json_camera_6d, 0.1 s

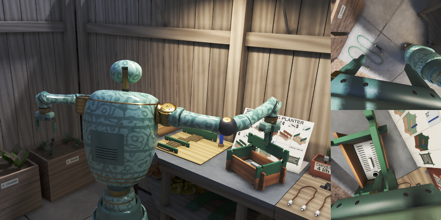R 546 177 1642, -3 96 29, 88 -11 46, 11. L -756 129 1950, -3 96 29, 96 10 -25, 110. Base. Camera 813, 3 -96 -29
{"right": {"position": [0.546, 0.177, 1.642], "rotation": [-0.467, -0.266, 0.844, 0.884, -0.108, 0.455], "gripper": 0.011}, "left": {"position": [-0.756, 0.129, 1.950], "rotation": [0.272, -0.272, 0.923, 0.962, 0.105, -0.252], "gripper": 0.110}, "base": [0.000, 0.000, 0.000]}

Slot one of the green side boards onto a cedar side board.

{"right": {"position": [0.545, 0.191, 1.646], "rotation": [-0.467, -0.267, 0.843, 0.884, -0.110, 0.455], "gripper": 0.000}, "left": {"position": [-0.756, 0.129, 1.950], "rotation": [0.272, -0.272, 0.923, 0.962, 0.105, -0.252], "gripper": 0.110}, "base": [0.000, 0.000, 0.000]}
